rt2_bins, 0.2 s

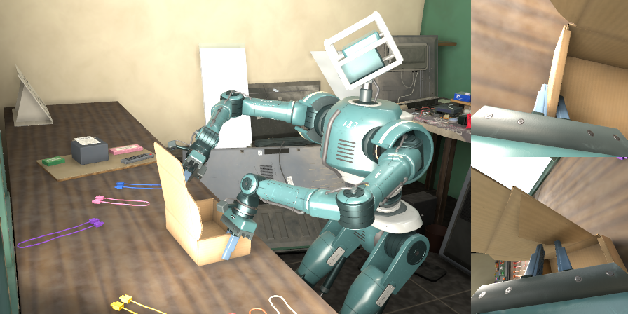R 619 -60 951, 64 52 -57, 4 -76 -65, 22. L 533 110 819, 40 2 -92, 6 -100 0, 9. Base. Camera 1025 1261 1516, -39 -87 -31, -92 40 3

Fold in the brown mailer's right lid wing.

0 104 116 127 118 132 132 204 128 128 128 128 128 128 240 128 128 128
